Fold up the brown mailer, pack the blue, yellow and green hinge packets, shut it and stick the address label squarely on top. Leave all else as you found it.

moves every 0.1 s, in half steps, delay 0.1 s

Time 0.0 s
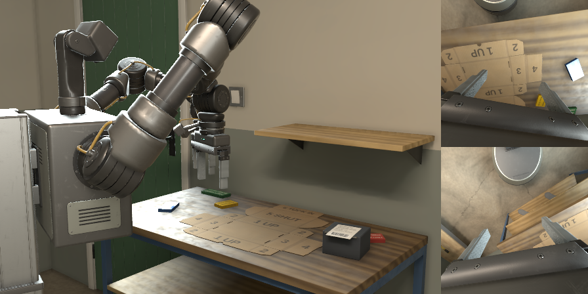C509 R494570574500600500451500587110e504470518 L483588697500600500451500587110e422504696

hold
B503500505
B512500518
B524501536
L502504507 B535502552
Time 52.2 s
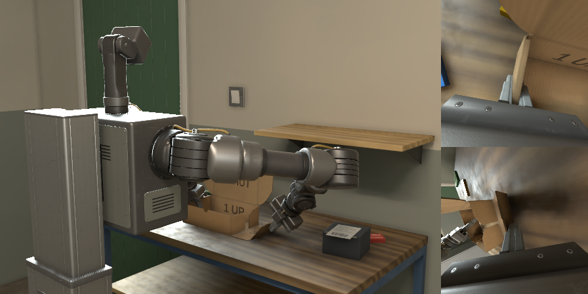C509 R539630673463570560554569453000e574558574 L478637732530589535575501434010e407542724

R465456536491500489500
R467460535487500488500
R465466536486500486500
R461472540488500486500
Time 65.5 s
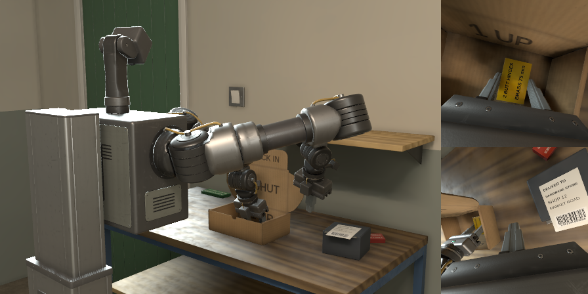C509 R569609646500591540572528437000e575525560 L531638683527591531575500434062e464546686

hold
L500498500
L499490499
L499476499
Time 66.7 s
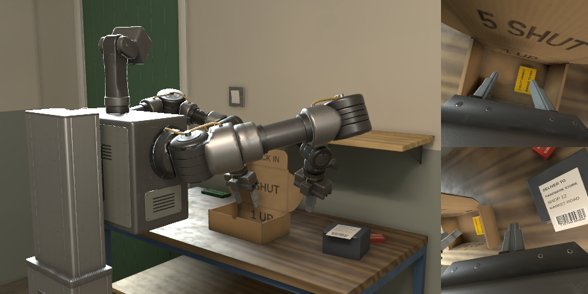C509 R569609646500591540572528437000e575526560 L518616694525592529576500435070e451530699

L417496570497494503500e425482558
L417496572497492503500
L415500574497492503500
L415502574497490503503
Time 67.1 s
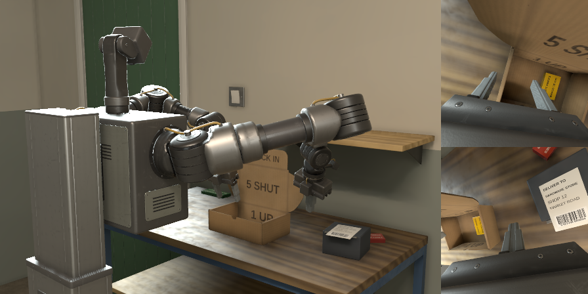C509 R569609646500591540572528437000e575525560 L500615709523593529579500439072e434527711

L415504577497488503500
L414506578497488503500
L414510578497488503500
L411512581497486503504e414506529
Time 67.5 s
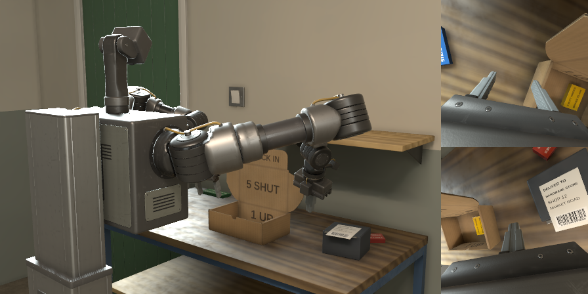C509 R569609646500591540572528437000e575525560 L482617725518594529584500446075e416529720

L410516582497482503500e417506523
L410518582499480501500e421508519
L411520581499480501500
L414524581499478501500
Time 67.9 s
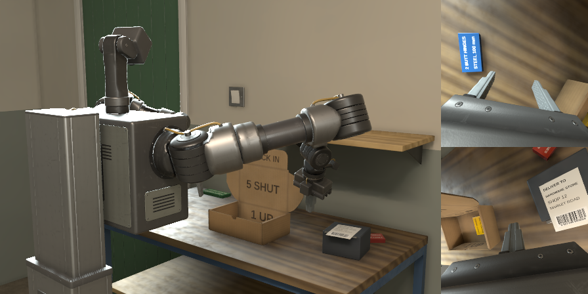C509 R569609646500591540572528437000e575525560 L464621742514595529591500458079e399531724

L415530580499476501500
L418532577500476500500
L429530568500478500500
L445526555500482500500
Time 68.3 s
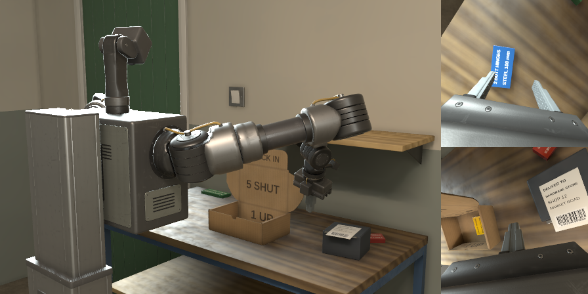C509 R569609646500591540572528437000e575525560 L447627758508595530596500474079e387536726

L468516530501488501500
L487504510
L500498500
L501498499500500500500
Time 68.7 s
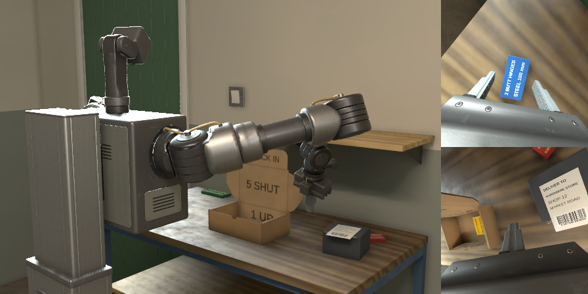C509 R569609646500591540572528437000e575525560 L443629762506595530598500479079e385538726

hold
L500504500
L504524501
L507542501
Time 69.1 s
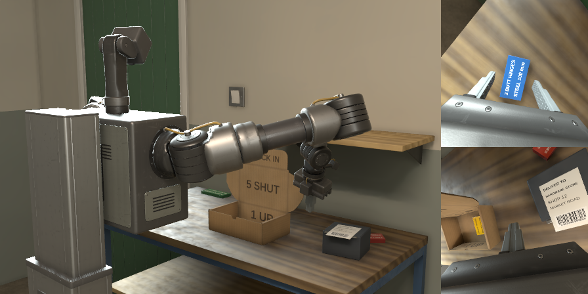C509 R569609646500591540572528437000e575525560 L443631762506595530598500479079e386539726

L504544501e516518501
L501534501500498500489
L500520500
L499514499500500500469
